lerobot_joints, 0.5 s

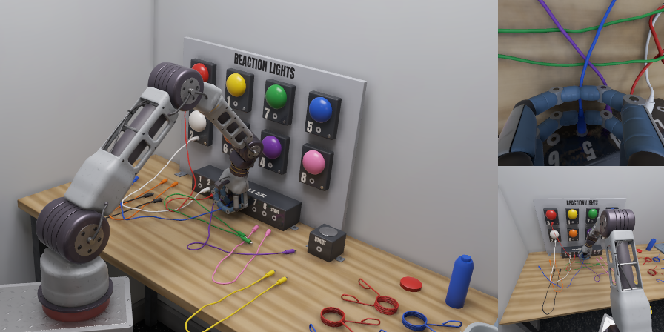R joints 54 42 92 22 49 -105, 732 -451 22, 22 16 -96, 77 58 28, 0, tips 19 -7 130, 18 5 130, -18 11 129, -18 -11 129. Torso joints 301. Base. Camera -925 -73 893, 89 -24 -39, -23 -97 8
{"j1.pos": 53.6, "j2.pos": 41.5, "j3.pos": 91.9, "j4.pos": 21.7, "j5.pos": 48.6, "j6.pos": -105.3, "grip.pos": 0, "thumb_x.pos": 18.6, "thumb_y.pos": -6.5, "thumb_z.pos": 129.9, "index_x.pos": 18.4, "index_y.pos": 5.2, "index_z.pos": 130.3, "middle_x.pos": -18.4, "middle_y.pos": 10.6, "middle_z.pos": 128.7, "ring_x.pos": -18.4, "ring_y.pos": -10.8, "ring_z.pos": 128.8, "t1.pos": 300.7, "forward.pos": 0.0, "left.pos": 0.0, "turn_left.pos": 0.0}

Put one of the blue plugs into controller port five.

{"j1.pos": 53.5, "j2.pos": 41.5, "j3.pos": 91.8, "j4.pos": 21.6, "j5.pos": 48.5, "j6.pos": -105.2, "grip.pos": 0, "thumb_x.pos": 18.2, "thumb_y.pos": 14.0, "thumb_z.pos": 112.4, "index_x.pos": 18.4, "index_y.pos": -24.5, "index_z.pos": 101.6, "middle_x.pos": -18.4, "middle_y.pos": -18.6, "middle_z.pos": 105.1, "ring_x.pos": -18.4, "ring_y.pos": 18.6, "ring_z.pos": 105.0, "t1.pos": 300.6, "forward.pos": 0.3, "left.pos": -0.4, "turn_left.pos": -0.1}
